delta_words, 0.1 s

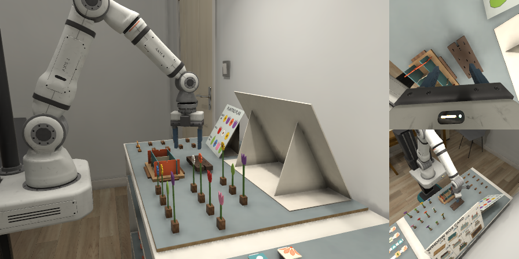R -28 270 993, 0 100 0, 98 0 -19, 74. Camera 359, 0 21 98, 100 1 0

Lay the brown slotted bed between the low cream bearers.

R right 20 down 8 near 5 ccw 15
